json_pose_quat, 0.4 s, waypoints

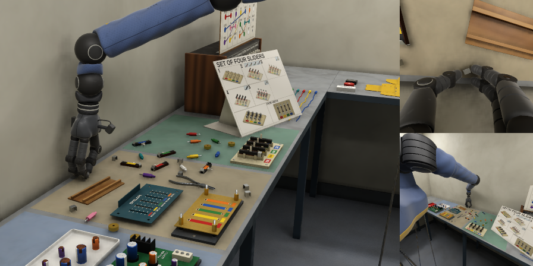R 974 -436 874, 10 0 -100, 50 87 5, 18, tips 0 -21 176, 15 19 178, -15 20 178. Base. Camera 902 998 1465, -18 -93 -32, -98 18 2
{"arm": {"position": [0.974, -0.436, 0.874], "rotation": [0.047, 0.258, 0.965, 0.012], "gripper": 0.018, "thumb": [0.000, -0.021, 0.176], "index": [0.015, 0.019, 0.178], "middle": [-0.015, 0.020, 0.178]}, "base": [0.000, 0.000, 0.000]}

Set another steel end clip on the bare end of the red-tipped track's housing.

{"arm": {"position": [0.974, -0.436, 0.872], "gripper": 0.008, "thumb": [0.000, -0.017, 0.177], "index": [0.015, 0.014, 0.178], "middle": [-0.015, 0.014, 0.178]}}
